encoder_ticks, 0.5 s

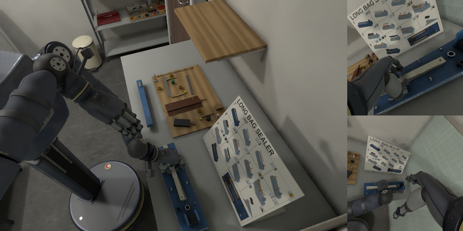R joints 116 15 -82 111 81 -98 94, 438 29 439, 0 0 -100, 100 0 0, 96, tips 15 -12 123, 21 106 124, 4 106 125, -13 107 122, -28 104 102. L joints 28 6 -42 95 -11 -94 78, 562 58 82, 11 -15 -98, -81 -59 0, 6, tips 17 -32 106, 18 -61 108, 6 -45 63, -10 -43 56, -22 -42 51. Torso joints 808. Camera 728 -245 931, -24 55 -80, 95 30 -8
3364,2224,1113,3306,2974,931,3114,96,15,-12,123,21,106,124,4,106,125,-13,107,122,-28,104,102,2367,2112,1571,3126,1922,974,2933,6,17,-32,106,18,-61,108,6,-45,63,-10,-43,56,-22,-42,51,808

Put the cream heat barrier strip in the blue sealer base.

3363,2224,1112,3302,2973,933,3111,96,15,-12,123,21,106,124,4,106,125,-13,107,122,-28,104,102,2364,2114,1571,3117,1923,984,2935,0,17,-41,101,20,-51,103,6,-45,63,-10,-43,56,-22,-42,51,808
